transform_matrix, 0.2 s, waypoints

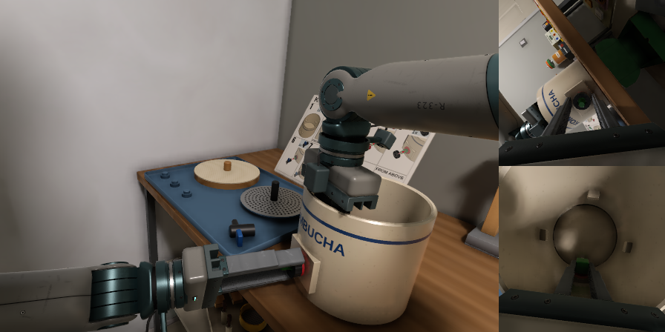R 535 33 63, -2 0 -100, -42 -91 0, 29. L 483 57 54, 91 -42 1, 21 43 -88, 51. Base. Camera 174 -165 355, 64 68 -35, 74 -67 6
right matrix: 0.908 -0.419 -0.017 0.535 -0.419 -0.908 0.005 0.033 -0.017 0.003 -1.000 0.063; gripper: 0.029
left matrix: -0.366 0.206 0.907 0.483 -0.802 0.425 -0.420 0.057 -0.472 -0.881 0.010 0.054; gripper: 0.051
base: 0.000 0.000 0.000

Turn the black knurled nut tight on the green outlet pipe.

right matrix: 0.908 -0.419 -0.017 0.534 -0.419 -0.908 0.004 0.033 -0.017 0.004 -1.000 0.064; gripper: 0.019
left matrix: -0.421 -0.046 0.906 0.482 -0.899 -0.115 -0.423 0.057 0.123 -0.992 0.007 0.054
